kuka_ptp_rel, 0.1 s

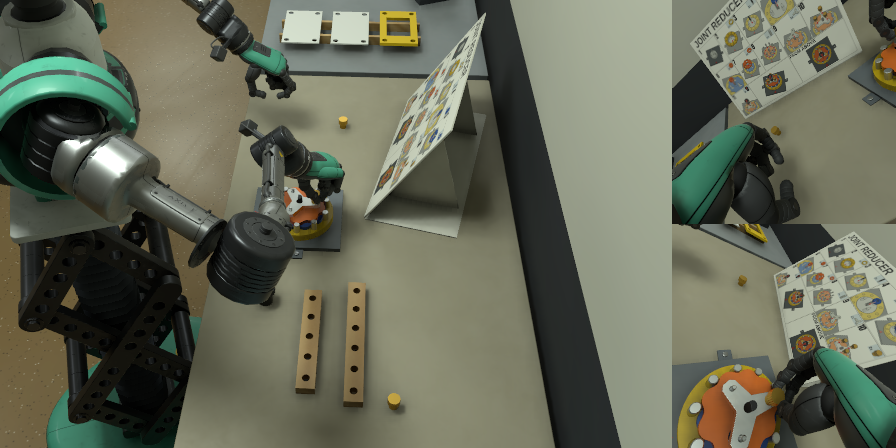R joints 66 46 -95 119 28 -58 64, 413 -50 75, 2 0 -100, 90 43 2, 0, tips 10 41 122, 25 61 125, 6 51 121, -10 41 57, -22 42 51. L joints 86 83 -114 127 43 -37 45, 397 257 99, 0 0 -100, -94 34 0, 11, tips 17 -28 106, 17 -66 108, 6 -44 74, -10 -40 66, -21 -39 59. Torso joints 362. Base. Camera 141 -1041 1051, 21 67 -72, 95 -30 0

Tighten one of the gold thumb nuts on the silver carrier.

R: PTP_REL {A1 -1.65, A2 -4.14, A3 1.31, A4 -1.49, A5 -1.56, A6 -10.19, A7 9.77}
R: GRIP(0.0)
R: SET_thumb({thumb_x 0.1, thumb_y 1.1, thumb_z -0.1})
R: SET_index({index_x -0.2, index_y -1.4, index_z -0.1})
R: SET_middle({middle_x -0.1, middle_y -1.0, middle_z 0.0})
L: PTP_REL {A1 -0.03, A2 -0.09, A3 -0.01, A4 -0.02, A5 -0.09, A6 -0.03, A7 0.11}
